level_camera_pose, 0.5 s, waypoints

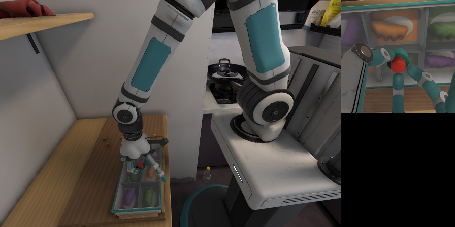R -131 493 361, 0 100 -1, -82 -1 -58, 29, tips 0 -23 147, 113 -37 129, 13 18 146, -13 18 146, -112 -37 130. Base. Camera 598, -2 59 81, 100 3 0
R467623340500600499418499442029t500500500i500500500m500500500r500500500l500500500 B500500500

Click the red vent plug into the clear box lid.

R463612340486599498419487442035t500496500i499501501m503503500r498504500l499500500
